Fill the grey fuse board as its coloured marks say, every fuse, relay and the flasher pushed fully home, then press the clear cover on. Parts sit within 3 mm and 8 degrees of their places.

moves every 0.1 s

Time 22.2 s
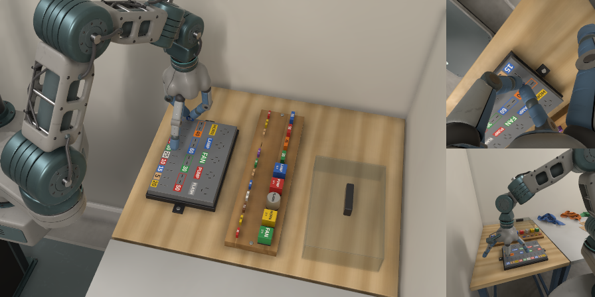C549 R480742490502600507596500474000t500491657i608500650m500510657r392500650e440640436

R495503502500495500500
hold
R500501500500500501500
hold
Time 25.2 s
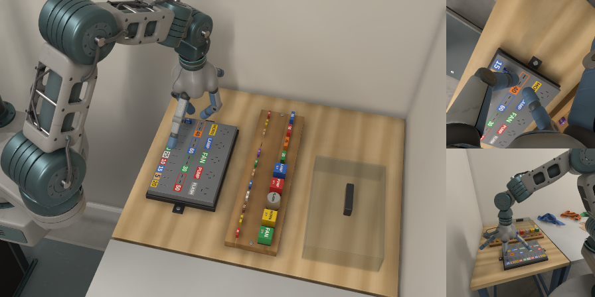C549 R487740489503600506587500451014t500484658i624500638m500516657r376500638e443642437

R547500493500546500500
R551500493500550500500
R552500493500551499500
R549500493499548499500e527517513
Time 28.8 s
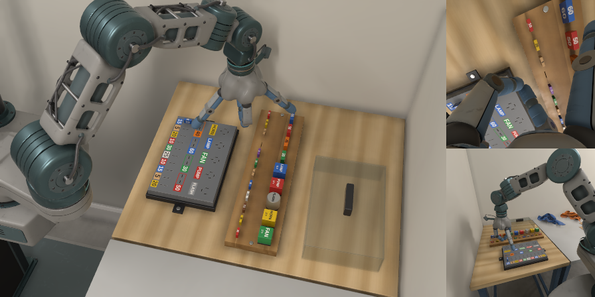C549 R510741483507600502524500403000t500493657i614500647m500509657r386500647e456648442

R450499501500452501500t500503499i501500499m500496498r499500499
R449499501500451501500i502500498r498500498e472488483
R451500501500453501500e474491484
R454500501500456501500t500502498m500497498
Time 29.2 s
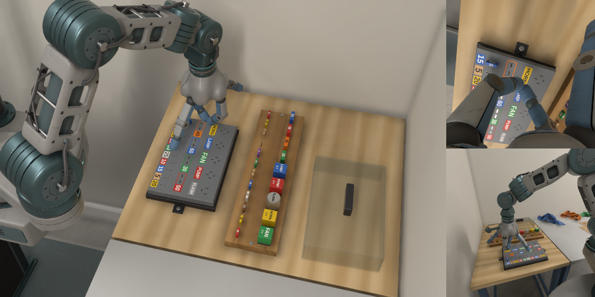C549 R491741484505600505577500436000t500494657i615500646m500509657r385500645e443642435

R461501501500463501500i501500499r503500502
R470503501499471501500t500502499r505500503
R482504500500483501500t500502499r504500503
R492504500500492501500i498500501
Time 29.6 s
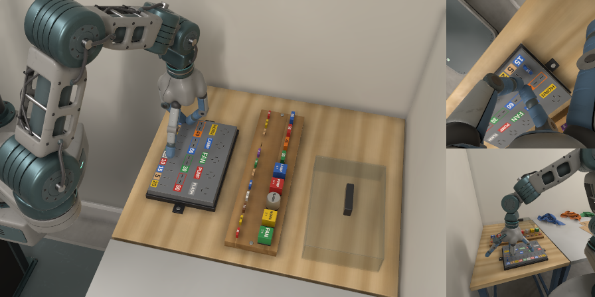C549 R478742484502600507597500475000t500493657i616500645m500509657r388500648e438640432

Ri497500502
R499501501i496500503
Ri497500502
R500500500
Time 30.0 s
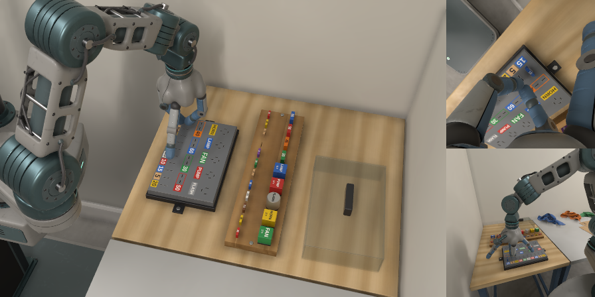C549 R477743484501600506597500476000t500493657i612500648m500509657r389500648e438640433

R502499500500501500500
R507498500500506500500t500499499i503500498m500499499r497500498
R515497499500514500500t500493500i509500494m500504500r491500493
R526498499500525500500t500490501i511500491m500507501r488500490
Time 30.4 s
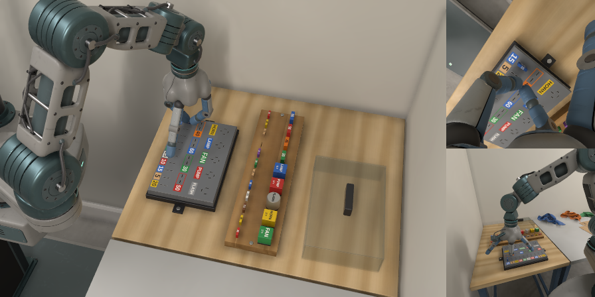C549 R482742484502600506593500462002t500489657i617500644m500511656r384500645e439640433

R537499499500535500500i509500492m500507501
R546500499500543500500
R551500499500549499500t500499500m500502500
R553500499500551499500
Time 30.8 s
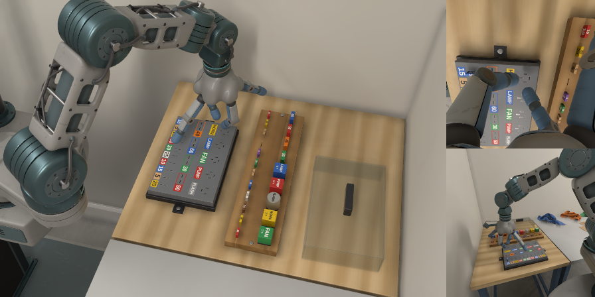C549 R502741484505600503550500413014t500483658i624500639m500516657r376500638e448644438

R552500499500550499500
R548501499500546499500e528519515
R542503499500540499500
R531509499500530499500
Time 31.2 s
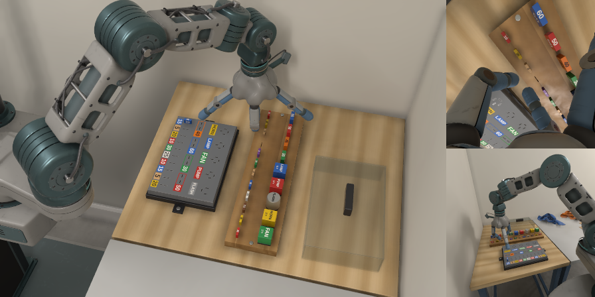C549 R520742483506600500494500400014t500483657i624500638m500517657r376500638e461651444

R521513500500519499500
R510513500500509499500
R503511499
R499506500
